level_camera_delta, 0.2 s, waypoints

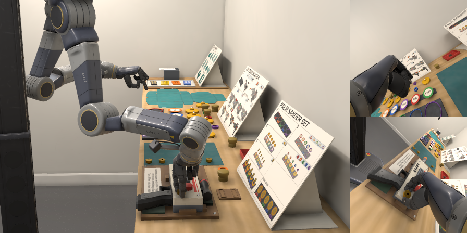R 23 550 1171, 1 100 0, -17 0 99, 20, tips 15 28 125, 24 63 126, 6 63 126, -10 40 66, -21 39 59. L -122 394 1848, 64 76 3, -76 65 -3, 0, tips 21 -44 80, 17 -48 125, 6 -44 74, -10 -40 66, -22 -39 59. Base. Camera 614, 0 27 96, 100 -1 0

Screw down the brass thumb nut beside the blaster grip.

R499501500500493501484t501510497i499494497m499496497r500500498l501500498 L500500500500500500500t500500501i500500500m500500500r500500500l500500500 B500500500
